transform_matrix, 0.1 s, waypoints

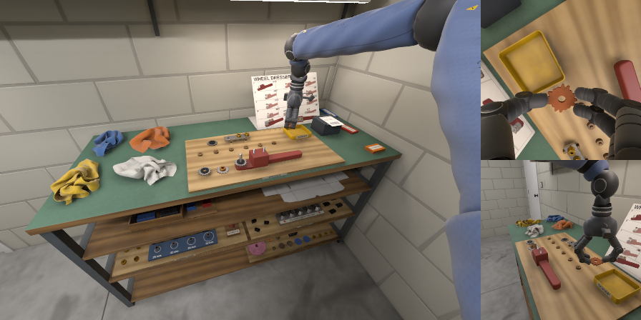R 951 -364 95, 0 1 -100, -93 38 1, 41, tips 0 -32 159, 15 31 161, -15 32 161. Camera 144 -16 511, 79 -9 -60, -12 -99 0
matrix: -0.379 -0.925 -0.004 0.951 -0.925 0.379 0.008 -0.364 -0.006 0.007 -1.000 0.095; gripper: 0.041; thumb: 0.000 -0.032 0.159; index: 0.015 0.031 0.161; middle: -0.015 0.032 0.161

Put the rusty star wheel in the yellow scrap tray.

matrix: -0.485 -0.874 0.002 0.986 -0.874 0.485 -0.001 -0.408 -0.001 -0.002 -1.000 0.085; gripper: 0.026; thumb: 0.000 -0.024 0.156; index: 0.015 0.025 0.159; middle: -0.015 0.026 0.159
